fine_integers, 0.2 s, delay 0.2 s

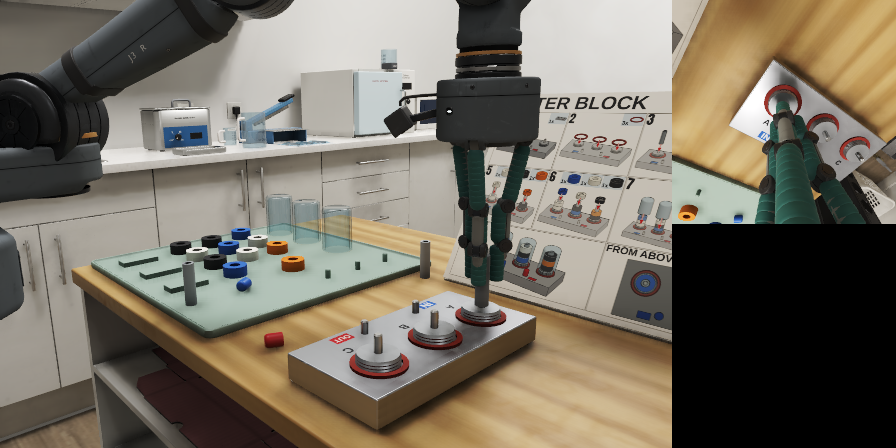R 533 -355 84, 1 -1 -100, -17 -98 1, 13. Base. Camera 40 -687 267, 64 74 -22, 75 -66 -2
53297,-35511,8374,31229,-2746,95,1323,0,0,0

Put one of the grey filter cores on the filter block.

53297,-35511,8074,31220,-2729,126,2841,0,4,0
